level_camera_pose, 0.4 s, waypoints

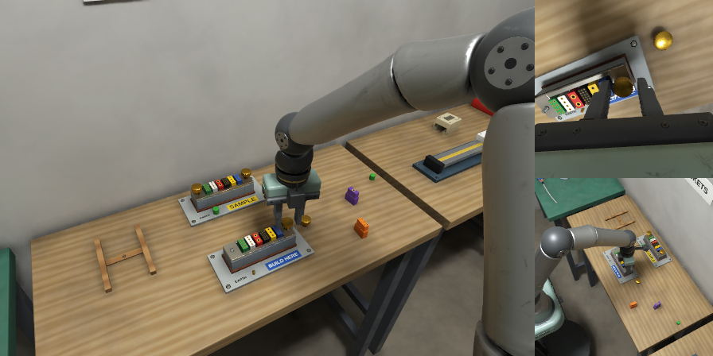R 63 555 531, 0 100 0, 98 0 22, 35. Camera 632, 2 64 77, 100 -3 0
R516639383500600500598500522035

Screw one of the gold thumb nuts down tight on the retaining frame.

R516639383500600500595500530035
